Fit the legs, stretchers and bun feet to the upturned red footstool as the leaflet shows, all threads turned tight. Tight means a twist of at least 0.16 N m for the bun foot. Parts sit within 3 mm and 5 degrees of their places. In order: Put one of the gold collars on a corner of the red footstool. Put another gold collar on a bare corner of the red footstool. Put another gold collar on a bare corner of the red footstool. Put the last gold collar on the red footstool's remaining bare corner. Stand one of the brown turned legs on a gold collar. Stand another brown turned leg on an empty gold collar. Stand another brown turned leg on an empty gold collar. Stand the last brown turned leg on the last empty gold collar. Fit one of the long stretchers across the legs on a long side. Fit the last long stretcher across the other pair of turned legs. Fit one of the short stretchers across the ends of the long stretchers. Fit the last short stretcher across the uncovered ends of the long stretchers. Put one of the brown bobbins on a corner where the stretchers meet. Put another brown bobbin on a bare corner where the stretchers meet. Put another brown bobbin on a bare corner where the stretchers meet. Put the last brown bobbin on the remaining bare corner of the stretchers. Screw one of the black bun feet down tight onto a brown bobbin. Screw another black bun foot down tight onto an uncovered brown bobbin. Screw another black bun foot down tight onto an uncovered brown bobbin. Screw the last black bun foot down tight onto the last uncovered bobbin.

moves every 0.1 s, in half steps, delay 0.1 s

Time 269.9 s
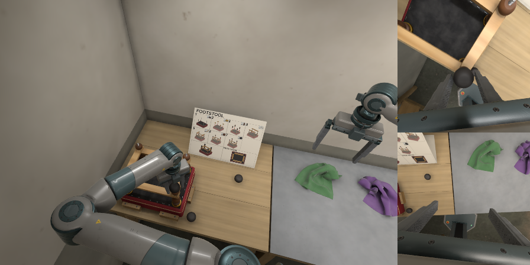C550 R630667367500600500590500457128e685613303 L480732363500600500585500552056e423653300

L502498496500364500500
L502496496500372500500e501508507
L500496497500410500500
hold
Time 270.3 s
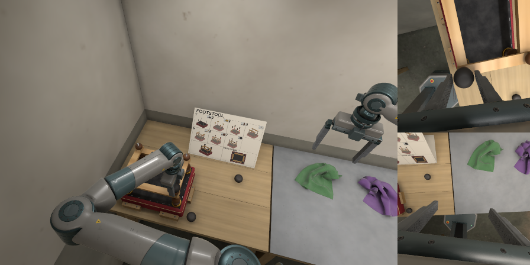C550 R630667367500600500590500457128e685613303 L480732363500600500522500598056e423652300

hold
hold
hold
L502498496500508500460
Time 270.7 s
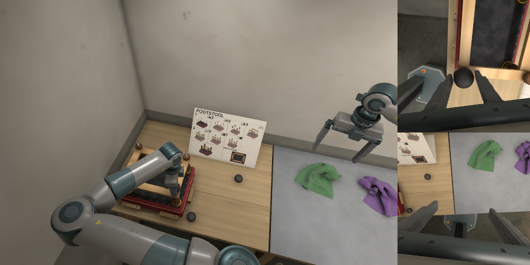C550 R630667367500600500590500457128e685613303 L480732363500600500502500600056e423653300

L502498496500520500460
L502498496500558500460
L502498496501594502490
L502498496501622502490
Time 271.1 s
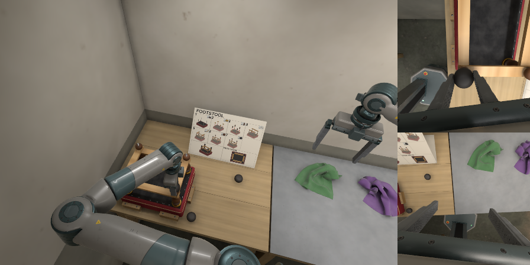C550 R630667367500600500590500457128e685613303 L480732363500600500514500599047e423653300

L502498496500632500490
L502498496500634500500e501504507
L502498496500634500500
L502498496500634500500
